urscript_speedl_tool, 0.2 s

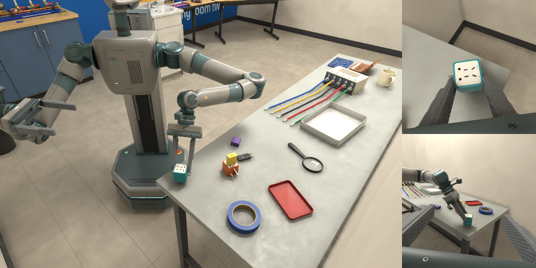R -479 483 674, 99 7 -10, -10 5 -99, 128. L -75 686 637, -10 81 -58, -99 0 17, 50. Camera 746, 0 63 77, 100 0 0

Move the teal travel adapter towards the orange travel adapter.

speedl(in_tool([0.000, 0.000, 0.000, 0.00, 0.00, 0.00]), a=5) # right
rq_move(0) # right
speedl(in_tool([-0.033, -0.001, 0.042, 0.00, 0.00, 0.00]), a=5) # left
rq_move(177) # left
